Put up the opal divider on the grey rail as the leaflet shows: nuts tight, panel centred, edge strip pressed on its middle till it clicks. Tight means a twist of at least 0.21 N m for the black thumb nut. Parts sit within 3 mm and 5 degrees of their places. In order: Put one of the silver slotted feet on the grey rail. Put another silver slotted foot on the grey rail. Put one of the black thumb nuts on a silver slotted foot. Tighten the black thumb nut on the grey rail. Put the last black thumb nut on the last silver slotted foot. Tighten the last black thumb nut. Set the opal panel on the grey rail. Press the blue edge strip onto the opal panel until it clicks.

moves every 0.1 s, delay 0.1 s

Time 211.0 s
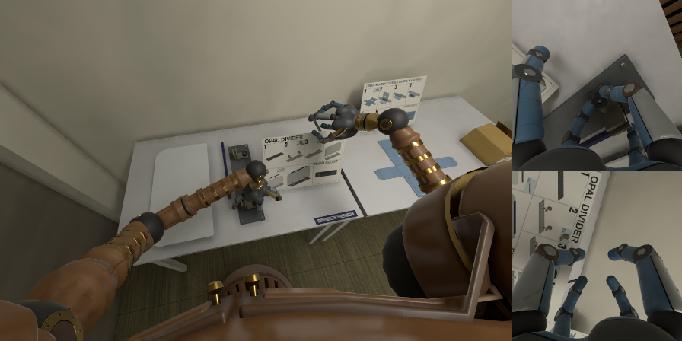C557 R564639408447557562527442577064t500458679i542500678m500542679r458500679e640628271 L496717352500600500525500403021t500520678i615500677m497480678r385500677e406650297 E489556

L496498496500511500500t500475484m503538473
L495498496499511501500
L495498496499512501500
L494498497499510501500
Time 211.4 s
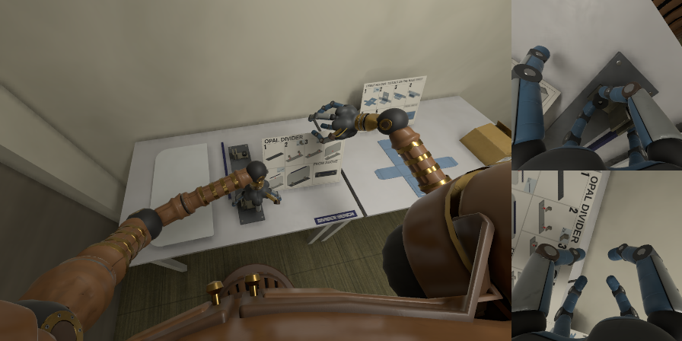C557 R564640408447557562527442577064t500458679i542500678m500542679r458500679e639628271 L497717351500600501510501401020t500519677i615500677m493479678r385500677e405648299 E489556

hold
hold
Lt500481489m506532479
Lt500491495i499500500m505521488r501500500
Lt500524508i497500501m504484505r503500501
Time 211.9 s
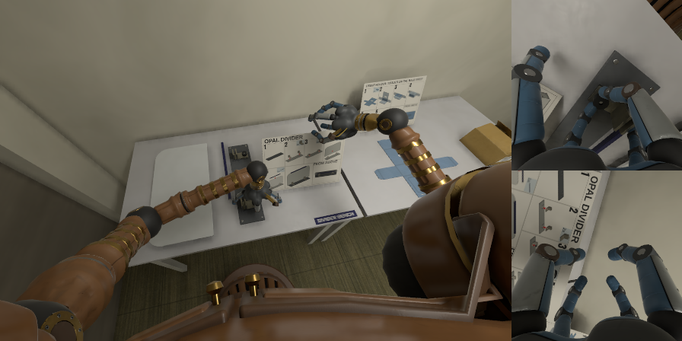C557 R564640408447557562527442577064t500458679i542500678m500542679r458500679e639628271 L497717351500600501502501400020t500519677i615500677m491479678r385500677e404647300 E489556

L493498497t500564508i496500501m507445508r504500501
Lt500579502i496500501m504419502r504500501
Lt500554496i497500501m505434496
Lt500529493m503460492
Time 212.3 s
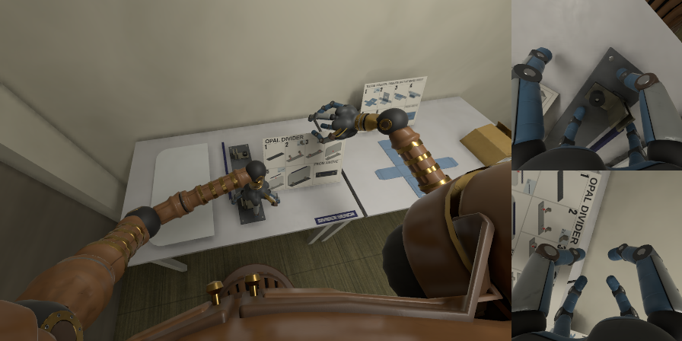C556 R564639408447557562527442577064t500458679i542500678m500542679r458500679e640628272 L496717351500600500502500400128t500579687i611500678m497431687r389500678e404647301 E489556

Lt500513496m502482495
Lt500509497
hold
hold
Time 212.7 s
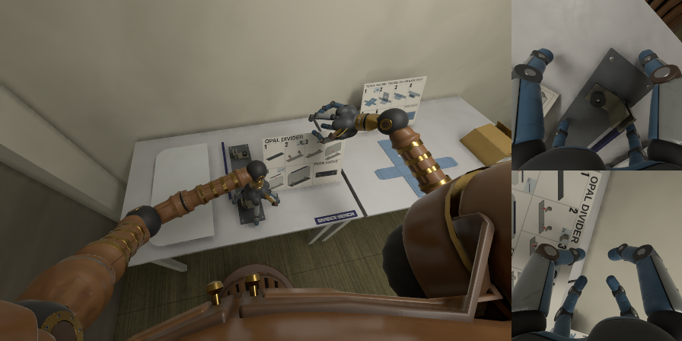C557 R564640408447557562528442577064t500458679i542500678m500542679r458500679e640628271 L496717351499600500501500400196t500609679i610500679m500391679r390500679e405647301 E489556

L499494499t500494500i497500500m500502500r503500500
L499488499t500488500i491500500m500508500r509500500
L496483499500500499500t500488500i488500500m500511500r512500500
L492480498501500499500t500491500i488500500m500510500r512500500e490495502
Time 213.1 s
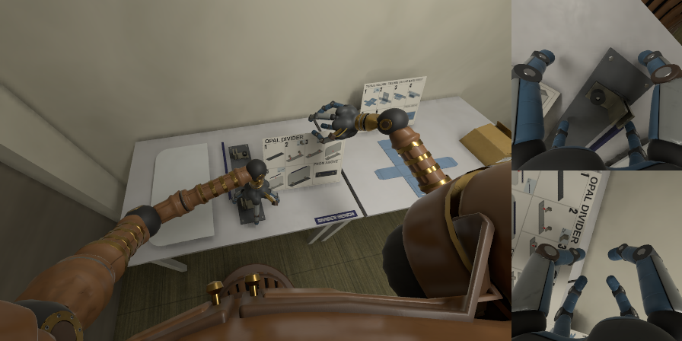C556 R564639408447557562527442577064t500458679i542500678m500542679r458500679e640628272 L496714351500600500501500400185t500601679i603500679m500397680r397500679e404646301 E489556

L485478498502500498500t500494500i489500500m500510499r511500500
L479478498502500497500t500495500i489500500m500510500r511500500
L472481497503501497500t500495500i488500500m500510500r512500500
L466486497503501496500t500494500i488500500m500511500r512500500
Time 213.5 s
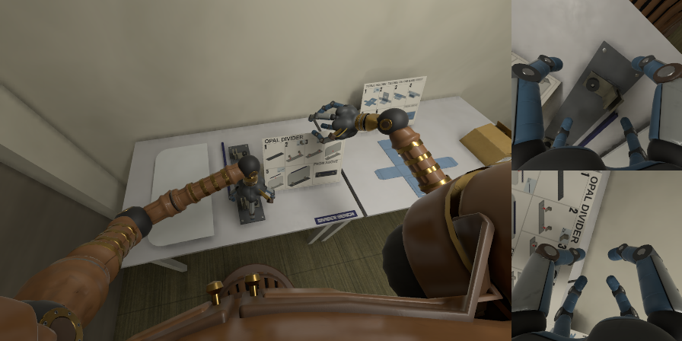C556 R564639408447557562527442577064t500458679i542500678m500542679r458500679e640628272 L490705351503600503501503400165t500593679i590500679m500409679r410500679e397645299 E489556

L463490497503500496500t500493500i488500500m500511500r512500500e465498476
L461492496504500496500t500492500i488500500m500511500r512500500e464496474
L460493496504501496500t500491500i488500500m500511500r512500500e465496471
L460493497504501495500t500491500i488500500m500511500r512500500e467496469
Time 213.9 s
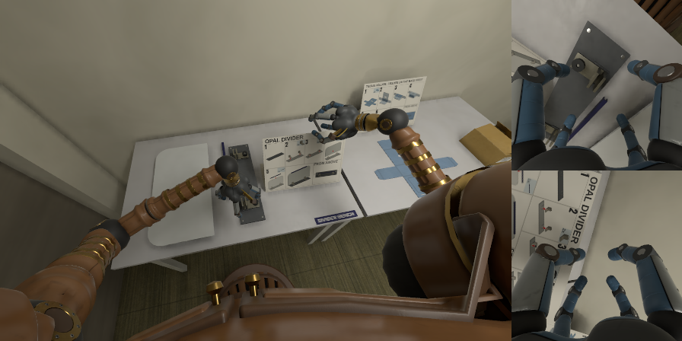C556 R564640408447557562527442577064t500458679i542500678m500542679r458500679e640628272 L473700350510599510501510400140t500583679i573500679m500423679r427500679e377645284 E489556

L460492497504500495500t500491500i488500500m500512500r512500500e468494468
L460493496504500495500t500491500i488500500m500512500r512500500e469493467
L460493496504501495500t500490500i488500500m500512500r512500500e471491466
L460493497504501495500t500488500i488500500m500512500r512500500
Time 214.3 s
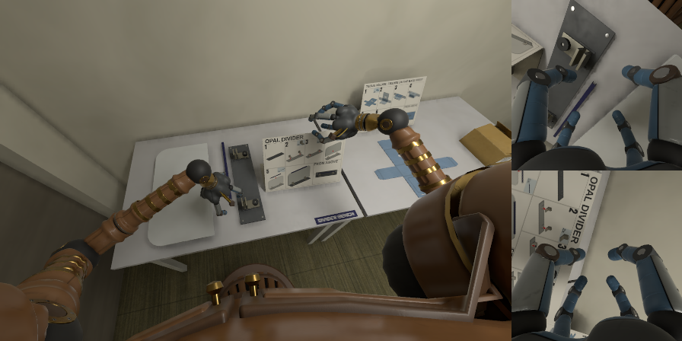C556 R565639408447557562527442577064t500458679i542500678m500542679r458500679e641628272 L456697350518597516501516401114t500571679i559500679m500438679r441500679e363641268 E489556

L460494498504500495500t500488500i488500500m500513500r512500500
L460495498504500495500t500488500i488500500m500513500r512500500
L459495499505500495500t500487500i487500500m500513500r513500500
L459496498505501495500t500487500i487500500m500513500r513500500
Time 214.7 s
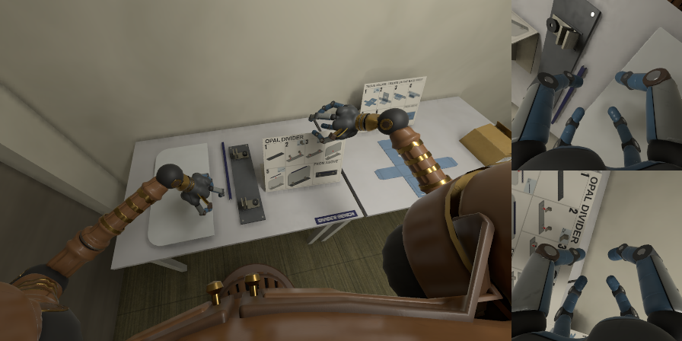C556 R565639408447557562527442577064t500458679i542500678m500542679r458500679e641628272 L439695350526594523502523403083t500555679i544500679m500453679r456500679e353637251 E489556

L459496498505501495500t500487500i493500500m500513500r507500500
L459496500505500494500t500487500i494500500m500507500r506500500
L460496500505500494500t500487500i496500500m500506500r504500500
L460497499505501494500t500494498i488500496m500511496r512500496
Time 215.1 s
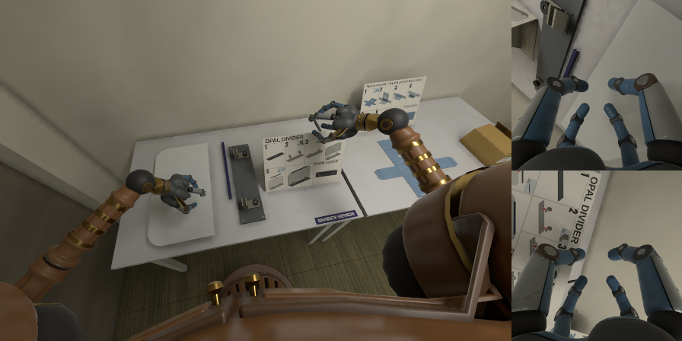C556 R565639409447557562527442577064t500458679i542500678m500542679r458500679e641628272 L423693350533590529503529404055t500540679i535500679m500466680r465500679e348633239 E489556

L459497499505501494500t500498499i498500499m500502499r502500499
L459497500505500495500t500498500i501500500e493489475
L460496499506500495500e495490478
L460496499506501494500i502500501
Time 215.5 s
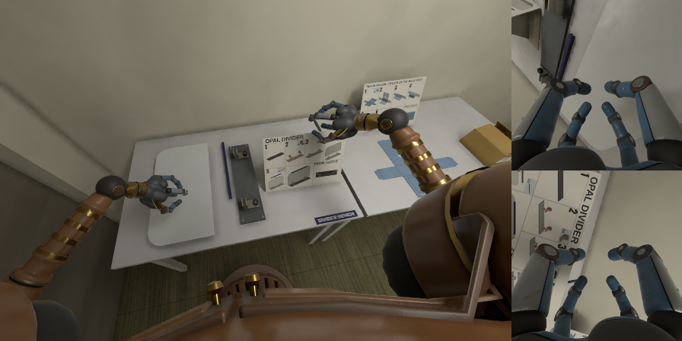C556 R565639409447557562527442577064t500458679i542500678m500542679r458500679e641628272 L404691351541584536505537407044t500533679i530500678m500470678r470500678e345628224 E489556

L461498499505500494500
L462500500505500495500
L464502500506500495500
L466504500506501494500
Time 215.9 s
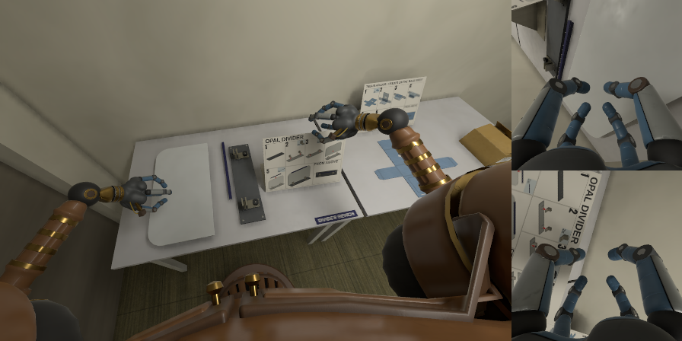C556 R565639409447557562527442577064t500458679i542500678m500542679r458500679e641628272 L389691351548578541507543410043t500531679i531500679m500469678r469500678e345627219 E489556

L468506500505501494500
L469508500505500495500
L470509500506500495500
L471509500506500495500e506508504
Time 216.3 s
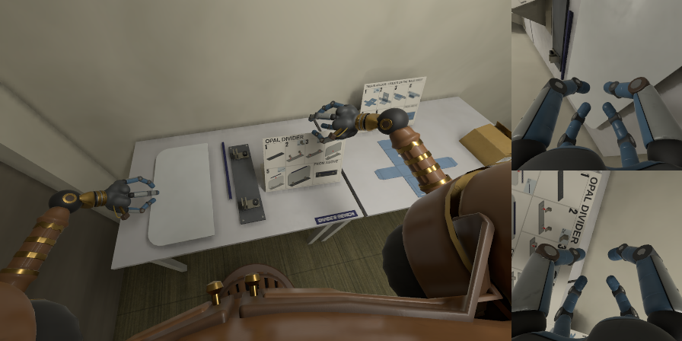C556 R565639409447557562527442577064t500458679i542500678m500542679r458500679e641628272 L375693352555569547511550414043t500531679i531500679m500469678r469500678e348630216 E489556

L472510500505500495500
L472510500505500495500
L476511500505500495500
L480511501504500497500
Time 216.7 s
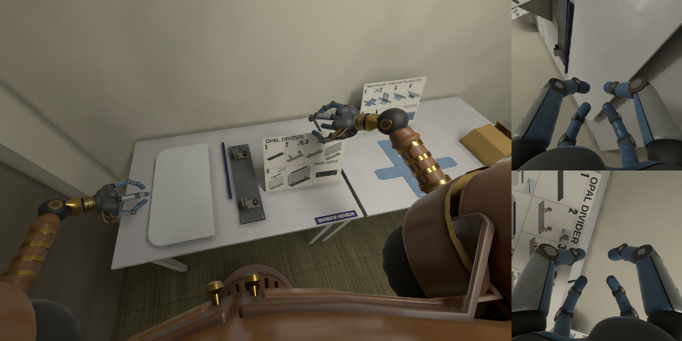C556 R565639409447557562527442577064t500458679i542500678m500542679r458500679e641628272 L362697352561560552515556418043t500531679i531500679m500469678r469500678e351634219 E489556

L486513502503500498500
L491514503503499498500
L496515503502499498500
L501515503501500499500e502504511
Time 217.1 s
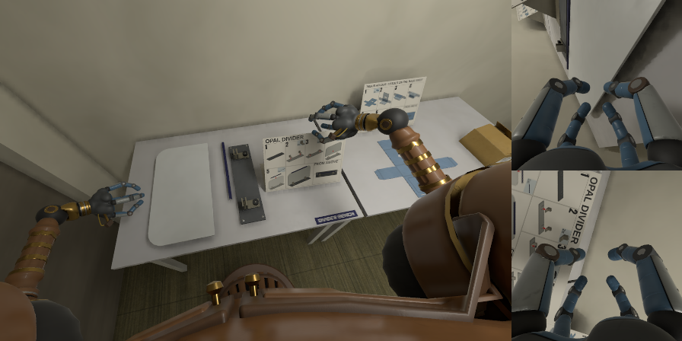C556 R565639409447557562527442577064t500458679i542500678m500542679r458500679e641628272 L355703354564554555517559421043t500531679i531500679m500469678r469500678e354638224 E489556

L503516503501500499500e502503510
L503516504
L503515503501500500500
L503514503501500500500
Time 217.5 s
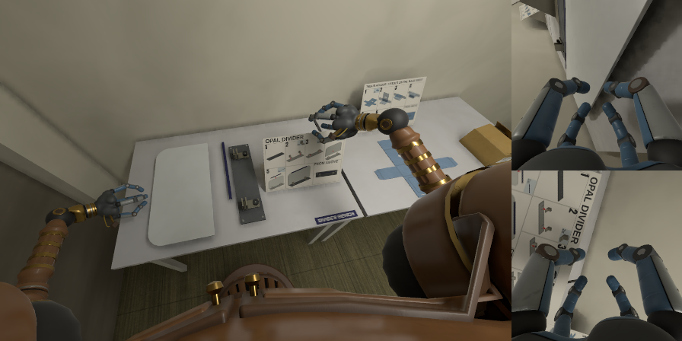C556 R565639409447557562527442577064t500458679i542500678m500542679r458500679e641628272 L356710356565552556519560422043t500531679i531500679m500469678r469500678e355640228 E489556

L502512502
L502509502
L502506501501500499500
L501504500
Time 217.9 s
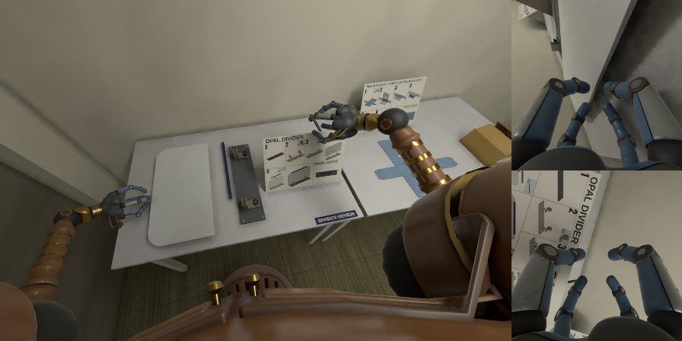C556 R565639409447557562527442577064t500458679i542500678m500542679r458500679e641628272 L357716357566551556519561423043t500531679i531500679m500469678r469500678e358643233 E489556

L501502500
hold
L500499499
hold
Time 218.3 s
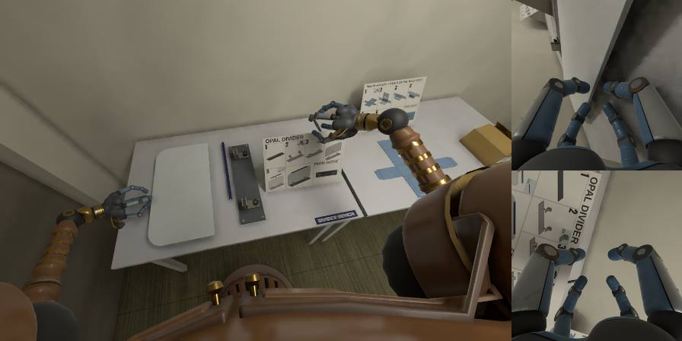C556 R565639409447557562527442577064t500458679i542500678m500542679r458500679e641628272 L357717357566550556519561423043t500531679i531500679m500469678r469500678e358643233 E489556

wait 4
L501499499
hold
L501499499
hold
hold
L503499501
L505499504
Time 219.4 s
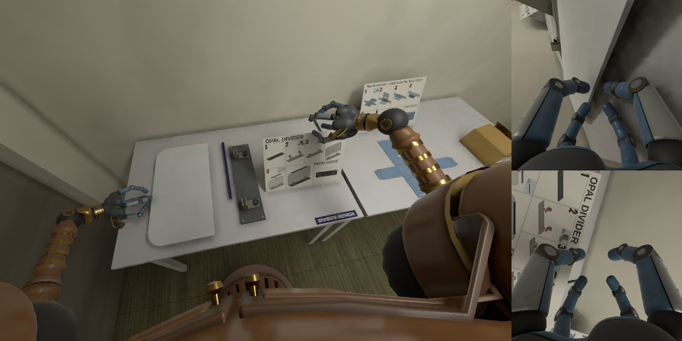C556 R565639409447557562527442577064t500458679i542500678m500542679r458500679e641628272 L357717358566550556519561423043t500531679i531500679m500469678r469500678e358643233 E489556

L509500507
L512500510
L515500511500499501500e501501505
L515500512e500501505
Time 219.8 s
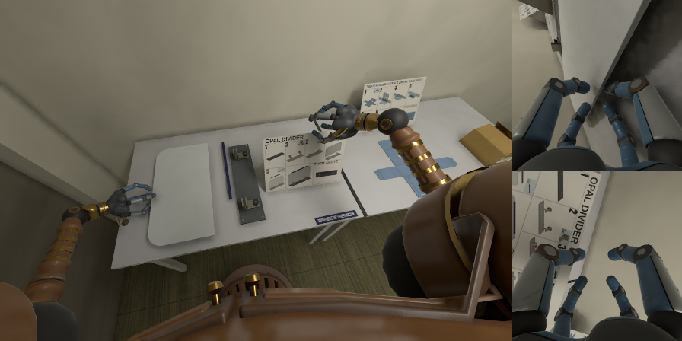C556 R565639409447557562527442577064t500458679i542500678m500542679r458500679e641628272 L362717361566550556519561423043t500531679i531500679m500469678r469500678e359644235 E489556

L514499511
L513499510
L510499508
L507499505
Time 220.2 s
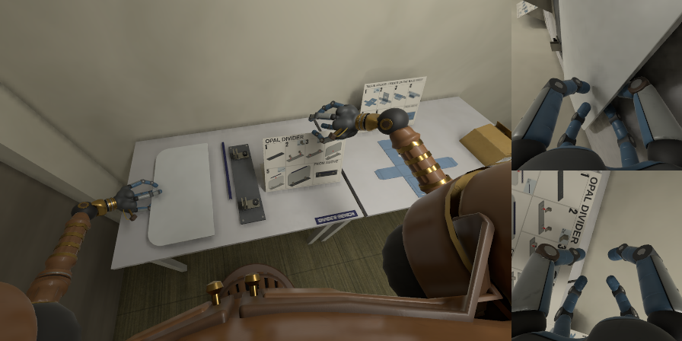C556 R565639409447557562527442577064t500458679i542500678m500542679r458500679e641628272 L367717366565550557519561423044t500532679i531500679m500469678r469500678e360644236 E489556

hold
Lt500499500
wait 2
Li495500500m500504501r504500501
hold
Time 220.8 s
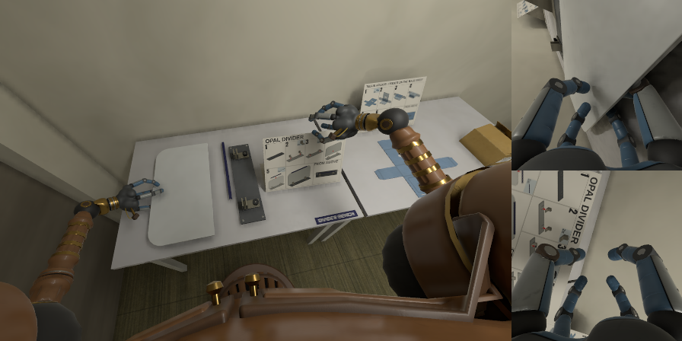C556 R565639409447557562527442577064t500458679i542500678m500542679r458500679e641628272 L369717367565550557519562424043t500532679i531500679m500469679r469500678e360645237 E489556

Li495500500m500505500r505500500
Li495500500m500506500r506500500
Li495500500m500506500r506500500
Li495500500m500506500r506500500
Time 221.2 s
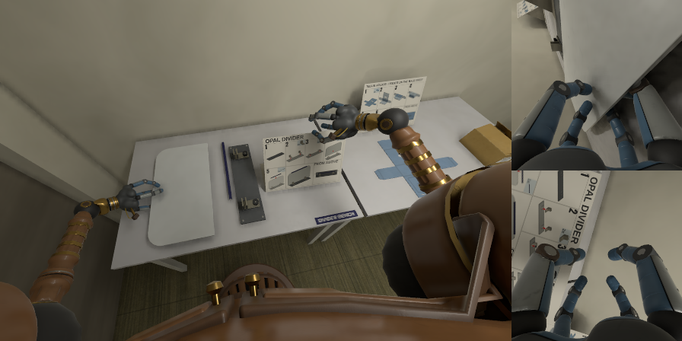C556 R565639409447557562527442577064t500458679i542500678m500542679r458500679e641628272 L369717367565550557519562424037t500532679i525500679m500475679r475500679e360645237 E489556

L501499500i495500500m500506500r501500500
Li495500500m500506499r500500499
Li494500500m500501499
Lt500490496i486500492m500515492r517500492
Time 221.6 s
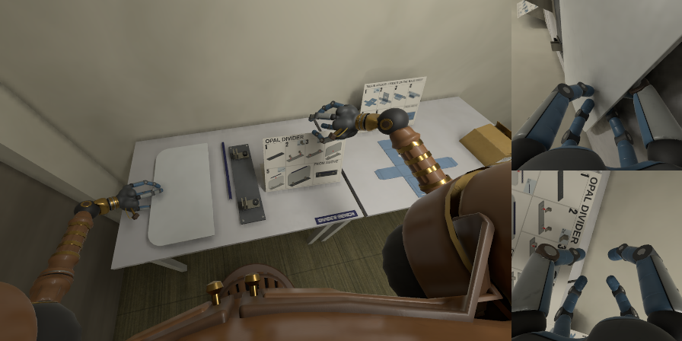C556 R565639409447557562527442577064t500458679i542500678m500542679r458500679e641628272 L369717368565550557519562424032t500532679i520500680m500480680r477500680e360645237 E489556

Lt500479490i473501481m500528482r531500482
Lt500473484i464502471m499537472r541499472
Lt500477486i469505476m496533475r537496473
Lt500479488m495533475r535494474
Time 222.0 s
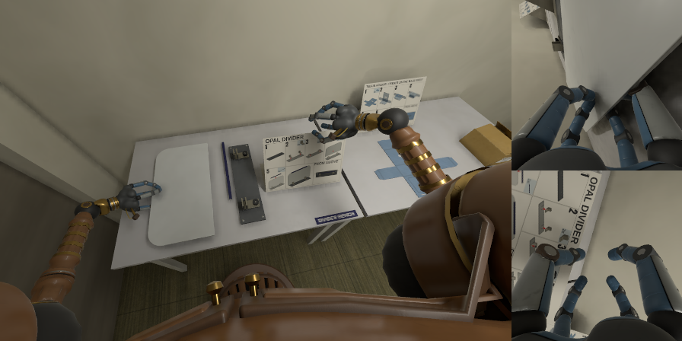C556 R565639409447557562527442577064t500458679i542500678m500542679r458500679e641628272 L369717368566548558520563425019t500524675i514496675m503486676r483504677e361646237 E489556

Lt500480489i470506478m495532476r535493474
Lr535492474
hold
L500498499t500481489i471507479m494532476r535491474
L500495499497501502500
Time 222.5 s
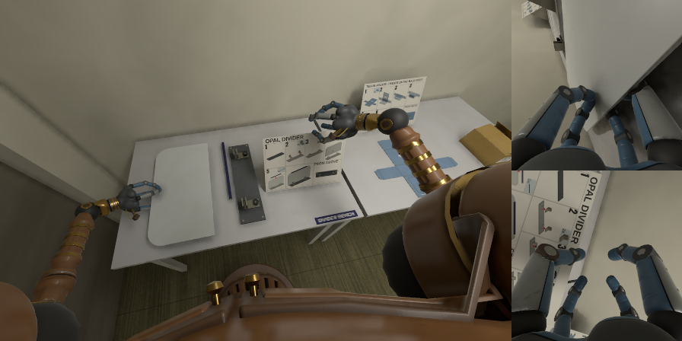C556 R565639409447557562527442577064t500458679i542500678m500542679r458500679e641628272 L369717368566547559521563426018t500524675i513496675m503486676r483504677e362646237 E489556

L501489499499502503500
L503483499501503504500i471508479m493532476r535490473
L505476500502504505500e491491493
L508469500504505505500m493532475r535488473e490490492
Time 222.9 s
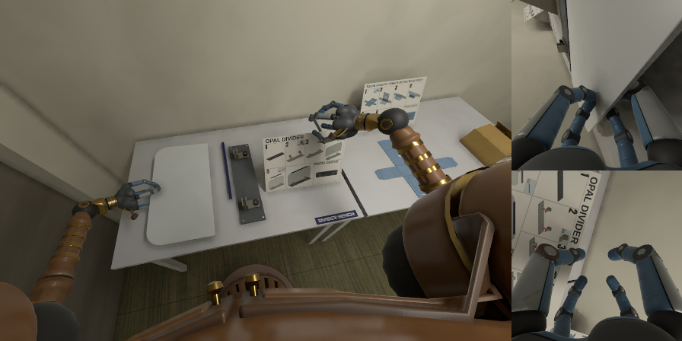C556 R565639408447557562527442577064t500458679i542500678m500542679r458500679e641628272 L370712368566547559517567427015t500522675i513497675m503487676r484505677e361646235 E489556

L512463501505505506500e491491491
L516460502505505507500t500486492i470502478m498530477r533488475e491492490
L518459503504504509500t500486491i470502476m498531475r533487475e488489490
L519458503503504511500t500488493i470501477m498529477r531488476e484484491
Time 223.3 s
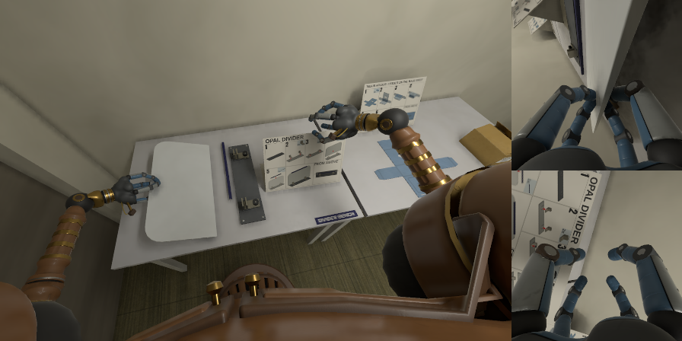C556 R565639408447557562527442577064t500458679i542500678m500542679r458500679e641628272 L376697369566548558506573432010t500519674i513499675m503489675r487505675e358643230 E489556

L522458503501503514500e479478494
L526460504499502516500i470502477m497530476r530486477e475472499
L529461504498501517500i470502476m497531475
L532463504497501517500i469502476r529485478
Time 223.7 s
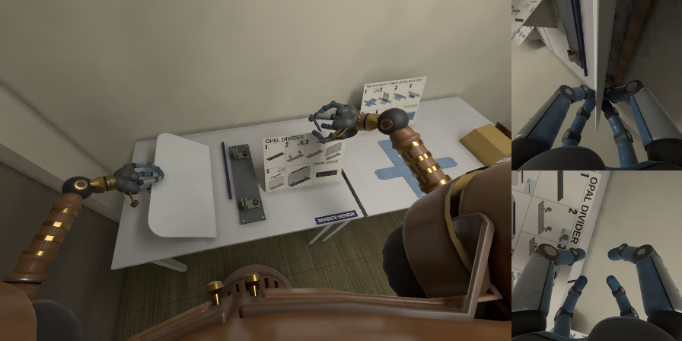C556 R565639408447557562527442577064t500458679i542500678m500542679r458500679e641628272 L386681371555562556487572432009t500518673i512499675m503490675r488505674e350634227 E489556

L535465505496501518500t500490494i469502475m497531474
L538468506496501518500r529484478
L540472507497500518500t500491495
L540475507497500518500i468503475
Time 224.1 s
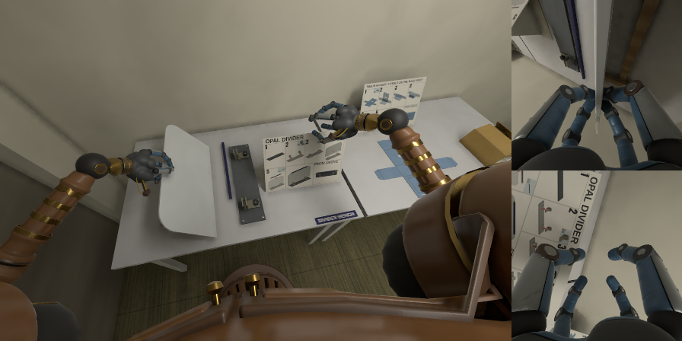C556 R565640408447557562527442577064t500458679i542500678m500542679r458500679e641628272 L401669374535578552468562428009t500518673i512500675m503490675r488505674e340621237 E489556

L541478507496501518500r528483479
L543481507496501518500t500492495i468503474m497532473
L540482507497500517500r528482479e515491569
L535480505497500515500t500492496
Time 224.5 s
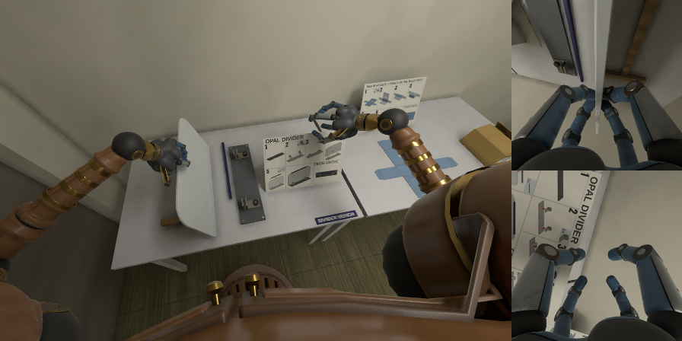C556 R565640408447557562527442577064t500458679i542500678m500542679r458500679e641628271 L419661377512587547452547426009t500518673i513500675m503490675r488505674e339614263 E489556

L527475503497501511500t500493496i467503473m497531473
L519470501498501508500m496531473r527482480
L513466499499500505500i466502472m494532473r526482480
L510464499t500493496i466502471
